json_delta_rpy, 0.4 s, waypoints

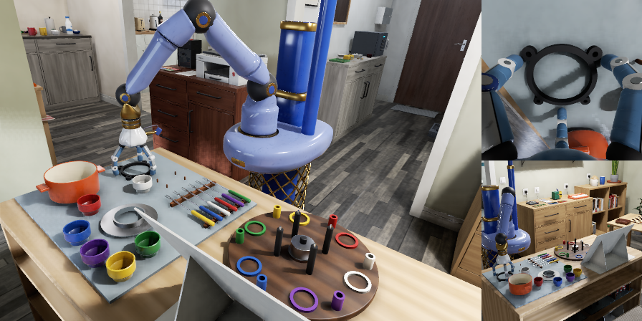R 455 -234 27, -1 0 -100, 71 70 -1, 120, tips 0 -67 147, 59 34 147, -59 34 147. Base. Camera 997 620 531, -72 -54 -44, -62 79 6

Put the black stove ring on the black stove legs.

{"arm": {"position": {"x": 0.0, "y": 0.5, "z": -5.2}, "grip": 0.65, "thumb": {"thumb_x": 0.0, "thumb_y": 14.2, "thumb_z": 1.0}, "index": {"index_x": -18.6, "index_y": -10.9, "index_z": 0.9}, "middle": {"middle_x": 18.2, "middle_y": -10.8, "middle_z": 0.7}}}
